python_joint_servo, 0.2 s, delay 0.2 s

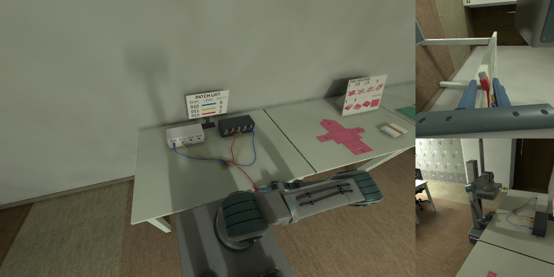R joints 96 82 19 93 7 82 106, 194 -244 7, 25 95 -17, -2 18 98, 28. Torso joints 555. Base. Camera -2 127 813, 63 -19 -76, -29 -96 0
arm.servo_j([1.683, 1.435, 0.335, 1.625, 0.129, 1.438, 1.850])
arm.gripper.move(0.028)
torso.move(0.555)
base.move(0.000, 0.000, 0.000)

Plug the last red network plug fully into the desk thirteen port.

arm.servo_j([1.676, 1.438, 0.332, 1.630, 0.129, 1.434, 1.852])
